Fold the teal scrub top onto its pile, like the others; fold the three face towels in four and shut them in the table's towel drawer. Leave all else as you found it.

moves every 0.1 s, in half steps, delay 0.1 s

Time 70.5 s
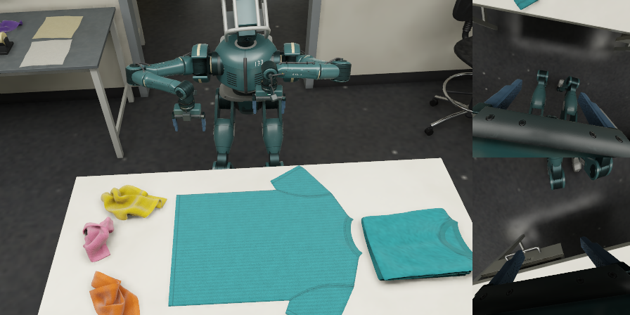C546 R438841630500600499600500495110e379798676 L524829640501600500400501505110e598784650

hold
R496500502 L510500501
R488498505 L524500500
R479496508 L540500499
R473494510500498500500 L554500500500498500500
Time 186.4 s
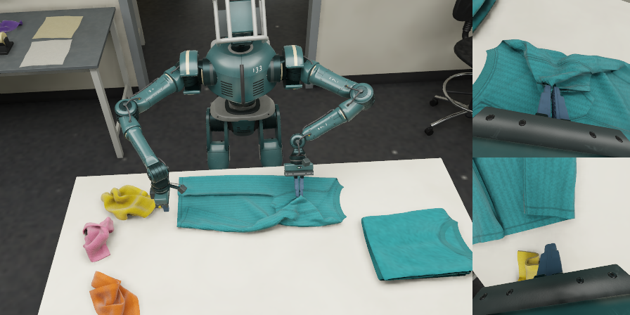C546 R419858533500600500502500400000e383787598 L549859546501577436400500498005e611782603

L502498524512500501500
L504498530516500499500
L506498533518500499500
L505500535518500499500
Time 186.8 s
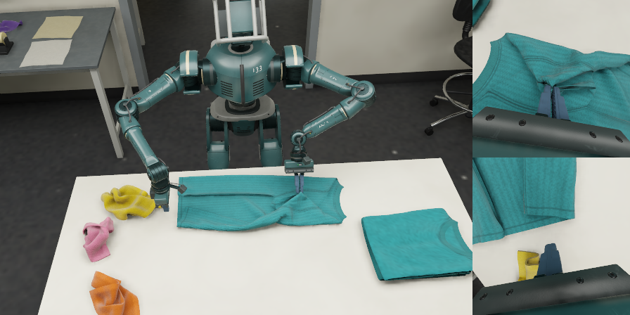C546 R419858533500600500502500400000e383787598 L550859552502583444400500497005e612780605

L503500534518500501500
L504498532518500501500e504482506
L504498528514498499500
L502498520510498499500
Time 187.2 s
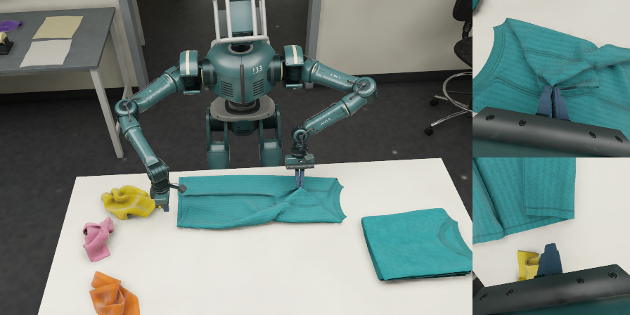C546 R419858533500600500502500400000e383787598 L551859559501589455400500497005e614778607

L501500512506500500500
hold
hold
hold
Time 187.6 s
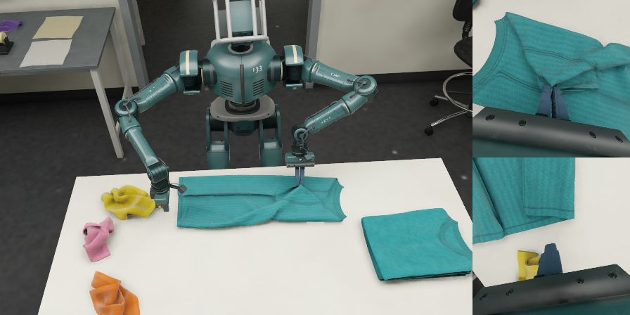C546 R419858533500600500502500400000e383787598 L551858561501591458400500497005e614776607

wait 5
R508500503500500500510
R518502505
R527502508
R533504511500500500508
R539504513
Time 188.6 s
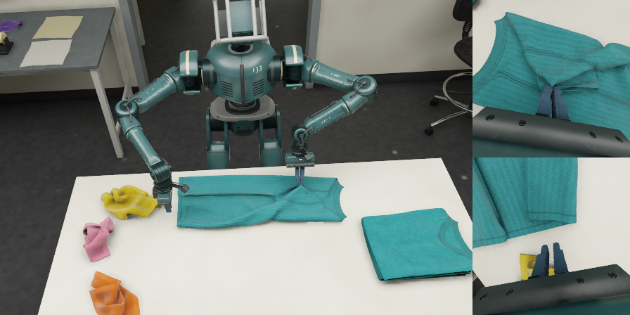C546 R422859534500600500502500400010e384787597 L551858561501591458400500497005e614776607

R543504515500500500507
R545504515
R545504515500500500508
R545504513
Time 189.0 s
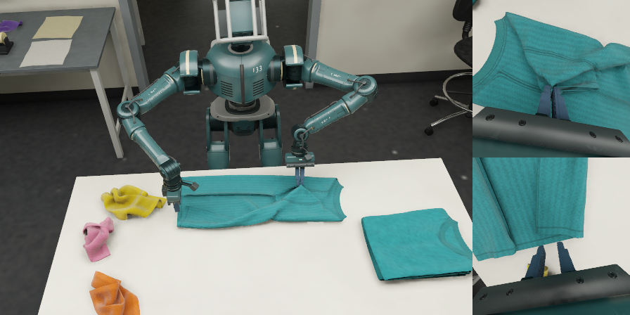C546 R431860537500600500502500400024e386788595 L551858561501591458400500497005e614776607

R543506513500500500506
R541508513
R535512513
R521522508
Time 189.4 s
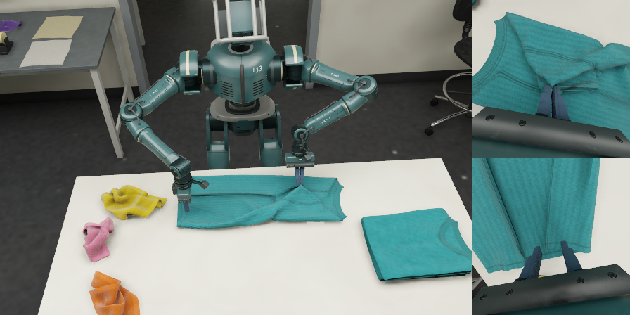C546 R440861540500600500502500400038e389789593 L551858561501591458400500497005e614776607

R508532503
R500532500
R500524500
R500512500
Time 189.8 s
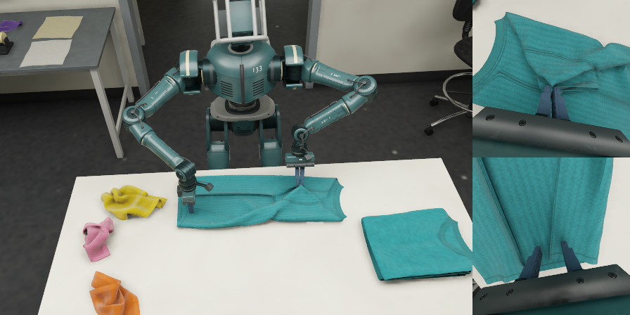C546 R442866541500600500502500400038e390791592 L551858561501591458400500497005e614776607

hold
hold
R498500498500500500494
R498500494500500500488
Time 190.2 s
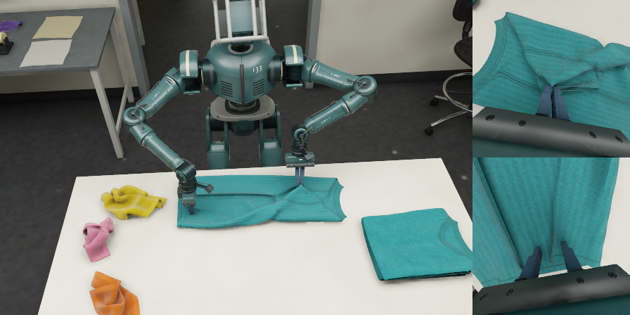C546 R443868541500600500502500400038e391792592 L551858561501591458400500497005e614776607

R501500492
R503500492500500500493
R500500494
R498500494500500500490
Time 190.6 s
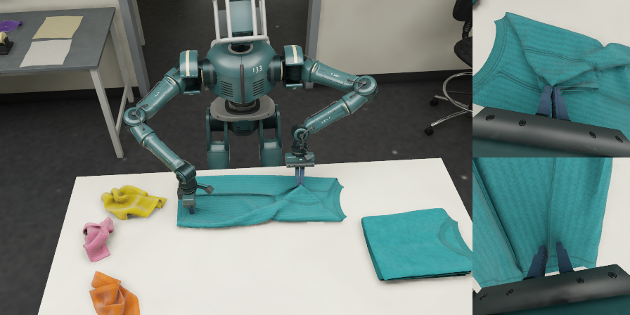C546 R443868539500600500502500400020e391792591 L551858561501591458400500497005e614776607

R499500492500500500490
R501500492500500500497
R501500492
R500500494
